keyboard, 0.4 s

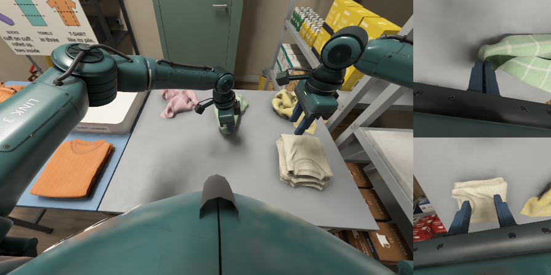R 256 348 328, 0 100 0, 4 0 100, 40. L 87 463 421, 24 97 4, 5 -5 100, 2. Base. Head 3 51. Camera 1351, 0 78 63, 100 0 0

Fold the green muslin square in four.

L> a48 r5 s40 j1 x1
